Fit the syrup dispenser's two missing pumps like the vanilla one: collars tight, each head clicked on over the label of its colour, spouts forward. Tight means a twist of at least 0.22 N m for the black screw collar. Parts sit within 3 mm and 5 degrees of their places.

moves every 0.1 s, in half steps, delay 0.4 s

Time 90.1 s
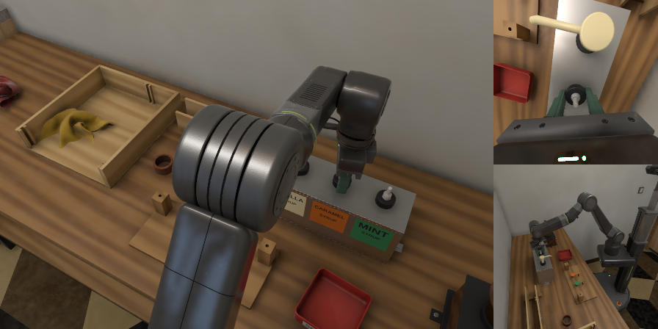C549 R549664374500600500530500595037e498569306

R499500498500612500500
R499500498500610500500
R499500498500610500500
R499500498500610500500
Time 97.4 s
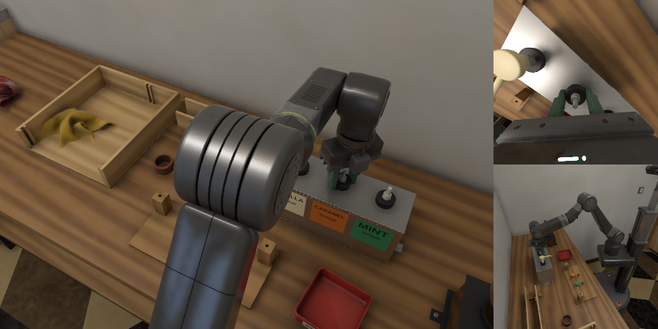C549 R549665374500600500598500521037e498570306

R500498498500610500500
R500498498500610500500
R499498498500610500500
R499498498500610500500
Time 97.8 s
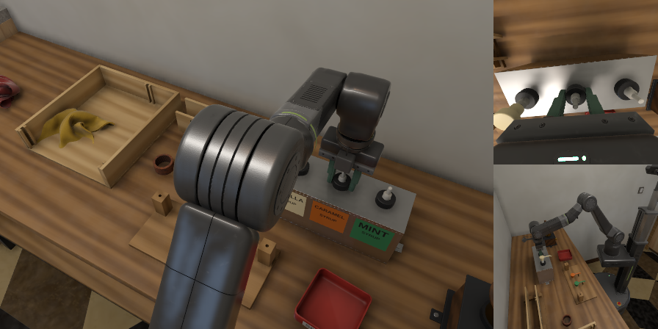C549 R549665374500600500582500442037e498570306

R499498498500612500500
R499498498500612500500
R500498498500610500500
R500498498500610500500
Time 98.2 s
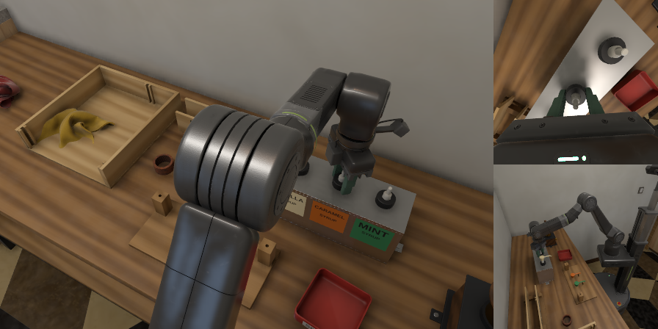C549 R549665374500600500512500401037e498570306

R500498498500610500500
R499498498500602500500
R499498498500564500500
hold
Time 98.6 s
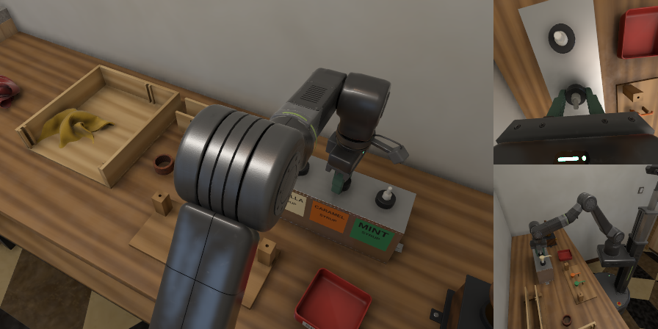C549 R549665374500600500434500425037e498570306

R499498498500504500500
hold
hold
R500498498500500500511
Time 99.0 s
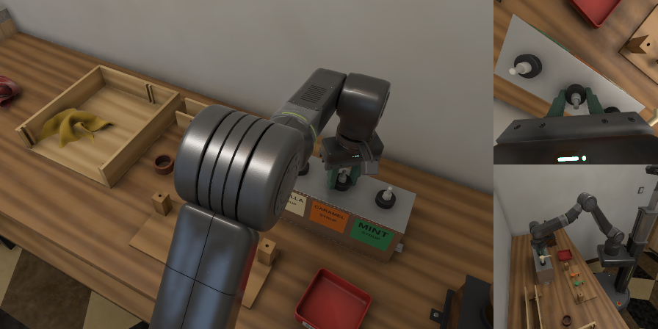C549 R549665374500600500401500484037e498570306

hold
hold
hold
hold
R499498498
